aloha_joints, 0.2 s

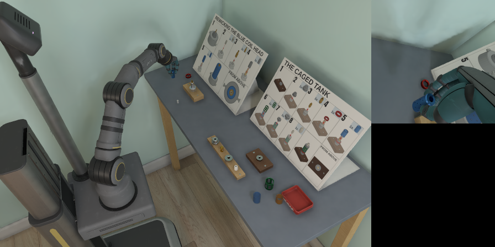R joints -54 40 -4 61 -4 43 11, 442 477 923, 0 0 -100, 74 68 0, 10, tips 13 28 104, 20 53 105, 4 48 104. Torso joints 434. Base. Camera 192 -771 1852, 15 69 -71, 94 -32 -10
[-0.944, 0.691, -0.076, 1.069, -0.073, 0.742, 0.198, 0.12, 0.013, 0.028, 0.104, 0.020, 0.053, 0.105, 0.004, 0.048, 0.104, 0.434, 0.000, 0.000, 0.000]

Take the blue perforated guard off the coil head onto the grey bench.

[-0.976, 0.733, -0.089, 1.159, -0.092, 0.613, 0.245, 0.00, 0.015, 0.042, 0.099, 0.018, 0.043, 0.102, 0.005, 0.044, 0.103, 0.434, 0.000, 0.000, 0.001]
